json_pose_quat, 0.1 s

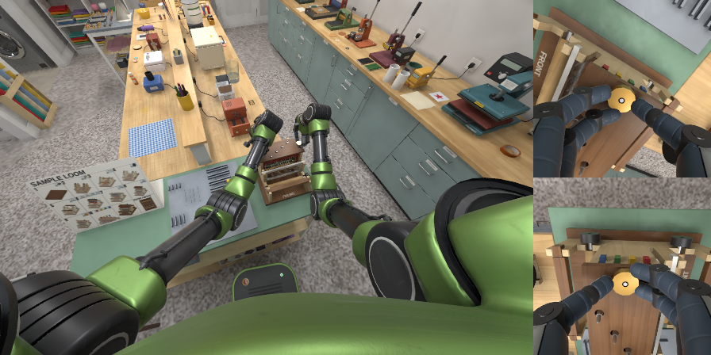R 690 -283 222, 0 0 -100, -96 -27 0, 18, tips 0 -17 144, 12 17 146, -12 19 146. L 659 -74 222, -1 0 -100, 83 56 -1, 14, tips 0 18 144, 12 -19 146, -12 -8 144. Base. Camera 104 -15 899, 51 -9 -85, -17 -99 0
{"right": {"position": [0.690, -0.283, 0.222], "rotation": [0.001, -0.797, 0.604, -0.001], "gripper": 0.018, "thumb": [0.000, -0.017, 0.144], "index": [0.012, 0.017, 0.146], "middle": [-0.012, 0.019, 0.146]}, "left": {"position": [0.659, -0.074, 0.222], "rotation": [0.003, -0.470, -0.883, 0.004], "gripper": 0.014, "thumb": [0.000, 0.018, 0.144], "index": [0.012, -0.019, 0.146], "middle": [-0.012, -0.008, 0.144]}, "base": [0.000, 0.000, 0.000]}

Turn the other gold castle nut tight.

{"right": {"position": [0.691, -0.282, 0.223], "rotation": [0.001, -0.798, 0.603, -0.001], "gripper": 0.003, "thumb": [0.000, -0.013, 0.142], "index": [0.012, 0.009, 0.144], "middle": [-0.012, 0.011, 0.144]}, "left": {"position": [0.659, -0.074, 0.223], "rotation": [-0.001, -0.714, -0.700, 0.000], "gripper": 0.000, "thumb": [0.000, 0.009, 0.141], "index": [0.012, -0.012, 0.144]}}
